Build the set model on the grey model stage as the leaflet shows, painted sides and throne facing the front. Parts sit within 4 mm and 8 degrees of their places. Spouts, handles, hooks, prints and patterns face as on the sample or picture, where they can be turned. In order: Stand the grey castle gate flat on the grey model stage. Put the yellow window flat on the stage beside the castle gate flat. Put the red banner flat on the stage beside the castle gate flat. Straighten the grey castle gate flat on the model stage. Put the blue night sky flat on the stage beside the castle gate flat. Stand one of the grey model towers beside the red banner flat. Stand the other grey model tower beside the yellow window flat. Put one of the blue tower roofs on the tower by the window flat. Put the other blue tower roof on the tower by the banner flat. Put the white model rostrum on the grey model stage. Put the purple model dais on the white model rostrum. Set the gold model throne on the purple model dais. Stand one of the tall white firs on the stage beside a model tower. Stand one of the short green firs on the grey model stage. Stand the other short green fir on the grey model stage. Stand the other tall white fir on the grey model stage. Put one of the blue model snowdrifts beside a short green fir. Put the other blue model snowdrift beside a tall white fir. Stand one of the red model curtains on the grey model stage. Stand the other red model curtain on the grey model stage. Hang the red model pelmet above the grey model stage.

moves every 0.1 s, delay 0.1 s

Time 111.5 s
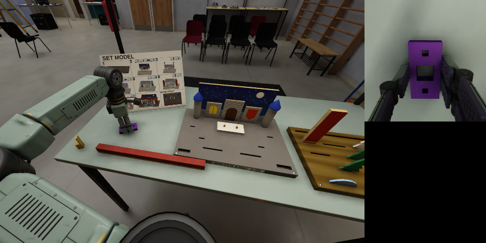C544 R434615365500600500533500406040e412559278

R500500500500500500490
hold
hold
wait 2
R511486500500502500500
R524473499500504500500
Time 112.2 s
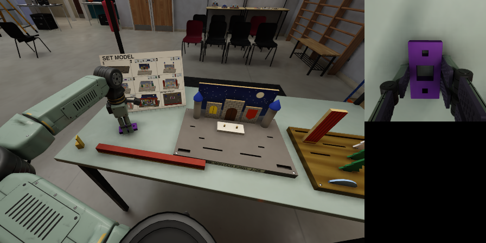C544 R435615365500600500533500406039e412559278

R539471498500505500500
R547479497499506500500
R552484498499507500500
R553484498500507500500
R553484498500506499500
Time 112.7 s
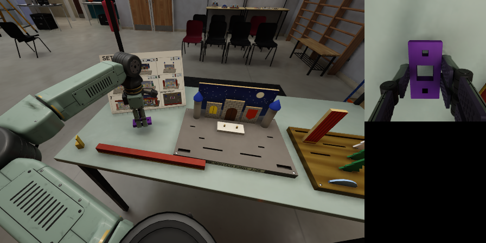C544 R456603364499600500523500403039e416552283

R552484498500506499500
R552485498500506499500
R553484497500507500500
R553484497500507500500
R551484498500506500500
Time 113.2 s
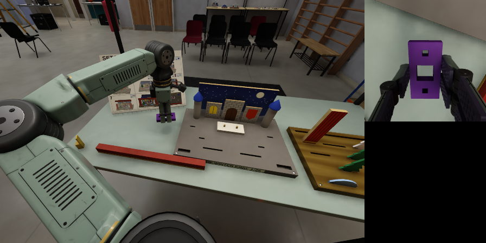C544 R483595363499600500512500401039e424546294

R553484498500506499500
R552485498500507499500
R553486498500507499500
R552489498500507500500
R554498497500507500500
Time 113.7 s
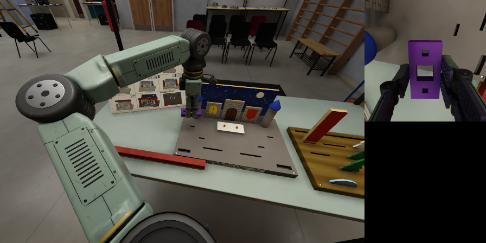C544 R511587362500600500500500400039e438541307

R554507497500507500500
R552513498500506499500
R552514498500506499500
R552515497500506499500
R551516497501507500500
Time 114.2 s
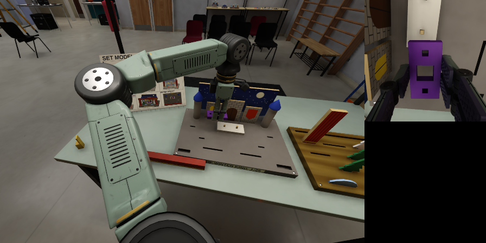C544 R538592361500600500489500401039e456540319

R540522498501506500500
R527526499501505499500
R512519500
hold
R500500500500500500500
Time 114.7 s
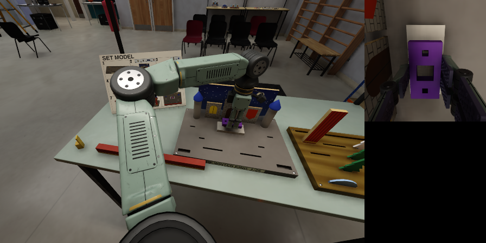C544 R553602360500600501481500402039e469545327

hold
hold
R500502500
R500503499
R500505499
R499505500
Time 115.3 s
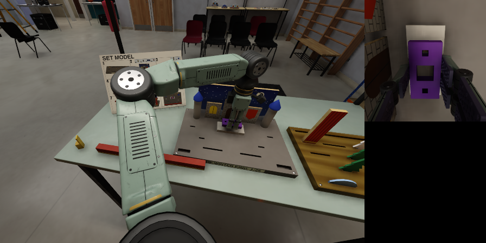C544 R553602360500600500480500402039e469545327

R499505500
R500505500
hold
hold
R500500500
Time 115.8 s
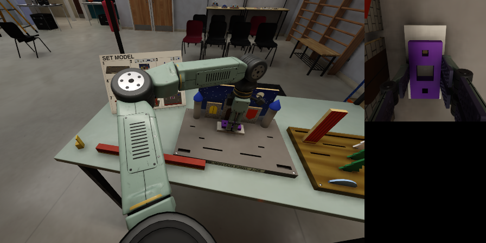C544 R553604360500600500481500402039e469546327

hold
hold
R500503500
R500505500
R500505500
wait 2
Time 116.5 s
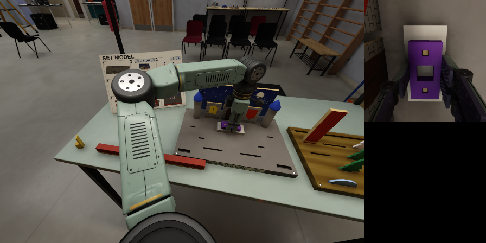C544 R553606360500600500480500402039e469547327

R500500500500500500510
R500500500500500500509
hold
hold
hold
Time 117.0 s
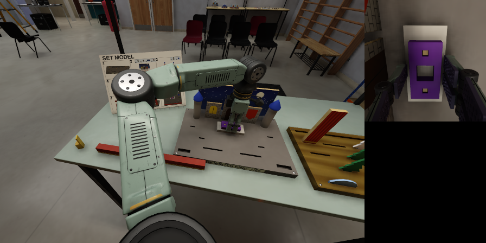C544 R553606360500600500481500402049e469547327

hold
R499480500
R494462499500499500488
R477463497500497500500
R458482495500495500500
R446494494500494500500
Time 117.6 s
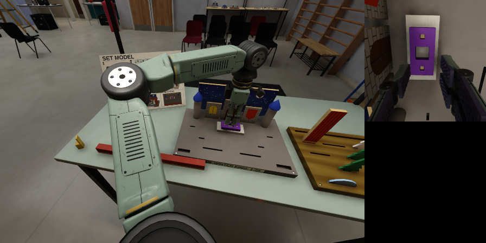C544 R547594359500600501483501401037e466542325

R442498493499494500500
R442500493499495500500
R442500493499495500500
R442500493500494501500
R443500493500494501500
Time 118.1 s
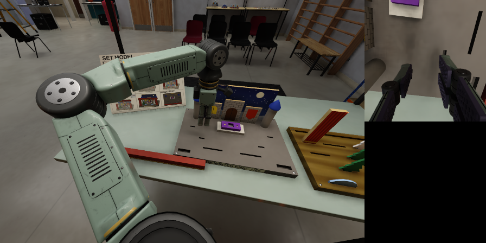C544 R518593355501600500493501400037e442542311

R444501493499494501500
R443500493499494500500
R442500493499495500500
R443500493500495501500
R444500493500494501500
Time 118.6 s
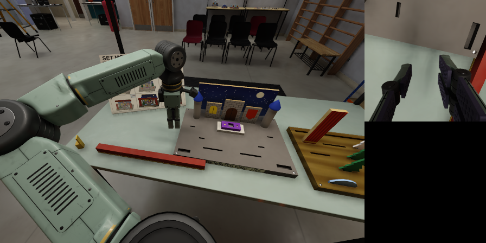C544 R488593352501600500503500400037e424545293

R442500493500494501500
R442500493499494500500
R444500493500495500500
R444500493500495501500
R444500493500494501500
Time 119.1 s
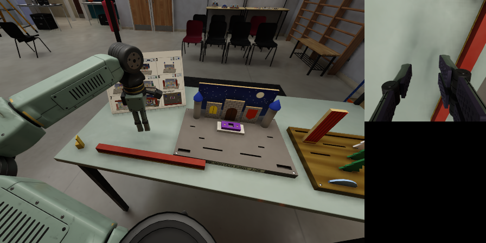C544 R458593348501600501513501401037e413550274

R444500493500494501500
R444500493500494500500
R443500493499494500500e496499478
R443500493500495501500e500488478
R443500494500495501500e501488481
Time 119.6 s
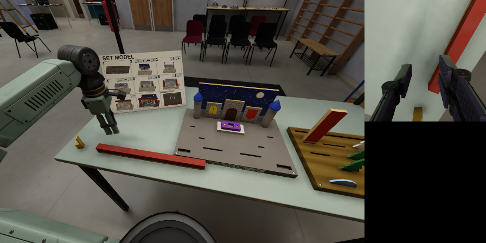C544 R429593344501600500523500403037e408553260

R442499493500494501500
R443500493500494501500
R444501493500494501500
R450505494500495500500
R460508495500496501500
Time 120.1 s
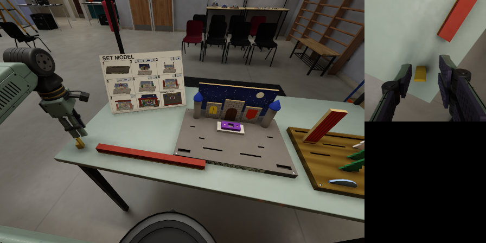C544 R399593341501600500533500406037e408551253

R477507498500498501500
hold
R500500501
hold
R501502500
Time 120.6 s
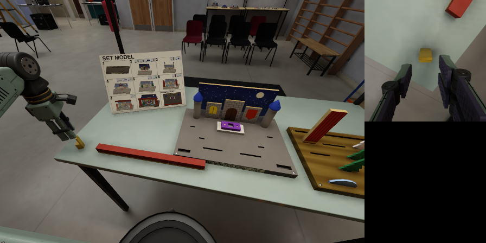C544 R391596340500600500536500407037e408553253

R501511500
R501520500
R500526501
R500526501500501500500
R500527500
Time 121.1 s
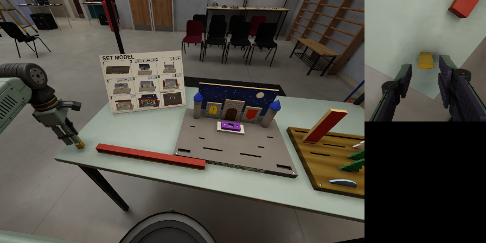C544 R391604340500600500535500406037e407556252

R500525500
R500515500
hold
hold
hold
R500500500
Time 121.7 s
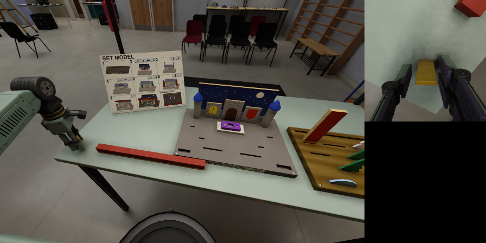C544 R391612340500600500535500406037e406561252

R500500500500501500463
hold
hold
hold
hold
hold
